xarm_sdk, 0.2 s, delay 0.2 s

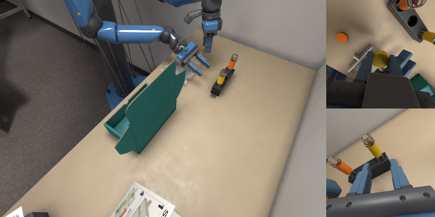R 553 -34 98, 93 -10 -35, -20 -94 -28, 41. L 517 48 145, 13 -5 -99, 54 -84 11, 34. Base. Camera 731 -566 617, -33 43 -84, 82 58 -3
right.set_servo_cartesian([553.2, -33.6, 98.5, -140.9, -63.2, -48.3])
right.set_gripper_position(368)
left.set_servo_cartesian([517.2, 48.5, 145.3, 173.6, -4.5, 33.2])
left.set_gripper_position(304)
base.move(0.0, 0.0, 0.0)

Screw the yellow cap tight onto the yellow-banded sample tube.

right.set_servo_cartesian([607.7, -35.0, 82.6, -177.7, -78.0, -3.4])
left.set_servo_cartesian([570.2, 10.4, 168.2, 174.6, 0.4, 79.9])
left.set_gripper_position(214)
base.move(0.0, 0.2, 0.0)
